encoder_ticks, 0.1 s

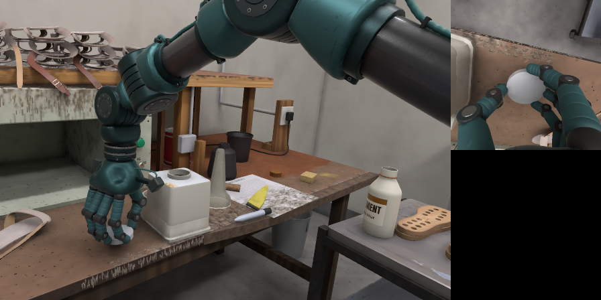R joints -52 59 67 -3 54 -95, 457 573 44, -3 2 -100, -86 51 4, 54, tips 0 -38 144, 35 9 146, 12 35 147, -12 35 147, -35 16 146. Camera -178 375 383, 97 -1 -24, 1 -100 8
1461,2714,2815,2009,2665,967,54,0,-38,144,35,9,146,12,35,147,-12,35,147,-35,16,146

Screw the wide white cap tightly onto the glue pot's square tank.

1464,2680,2799,2006,2719,854,39,0,-7,135,35,-2,141,12,19,144,-12,20,144,-35,4,142
